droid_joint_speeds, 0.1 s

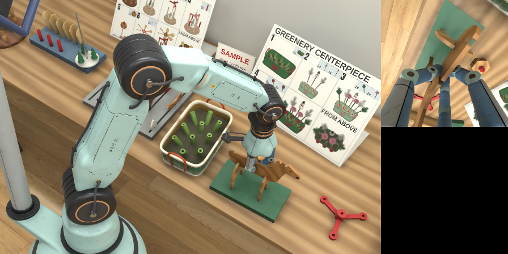R joints 39 14 108 5 52 -42, 330 -279 135, -4 -2 -100, 100 1 -4, 1, tips 0 -12 146, 5 4 146, -5 4 145. Torso joints 220. Base. Camera -354 -501 1161, 53 34 -78, 55 -84 0

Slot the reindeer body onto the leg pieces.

[0.00, 0.04, 0.02, 0.00, -0.06, 0.00, 0.85, 0.000, 0.000, 0.000, 0.000, 0.000, 0.000, 0.000, 0.000, 0.000, 0.000, 0.000, 0.000, 0.00]
